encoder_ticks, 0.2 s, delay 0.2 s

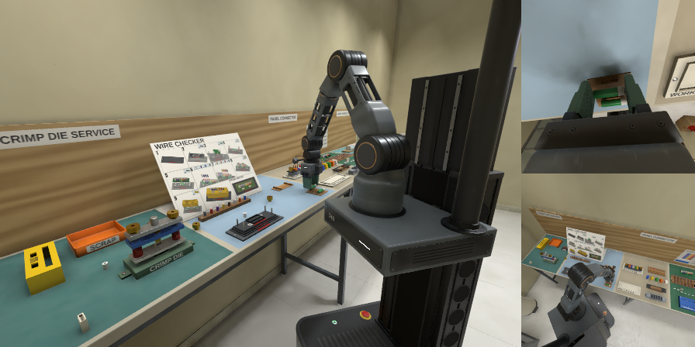R joints 82 27 123 0 30 -28, 111 -371 33, 0 0 -100, -82 -58 0, 49. Torso joints 467. Base. Camera 539 588 366, -19 -95 -26, -98 21 -3
2983,2355,3447,2047,2386,1735,49,467,0,0,2048

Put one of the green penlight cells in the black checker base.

2894,2235,3501,2047,2453,1824,44,467,0,0,2048
